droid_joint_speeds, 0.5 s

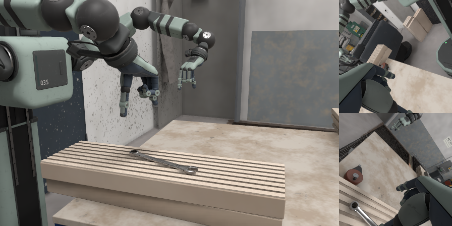R joints 128 32 28 60 0 -68 -84, 603 -242 1016, 3 7 -100, 24 97 7, 60, tips 12 -10 103, 13 87 104, 6 37 62, -8 34 56. L joints 133 36 21 72 8 -81 -118, 513 273 980, -3 -7 -100, 26 96 -7, 60, tips 13 11 103, 13 -86 105, 5 -37 62, -9 -34 55. Torso joints 659. Camera 913 -799 1152, -39 89 -23, 92 40 -1

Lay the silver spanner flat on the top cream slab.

done
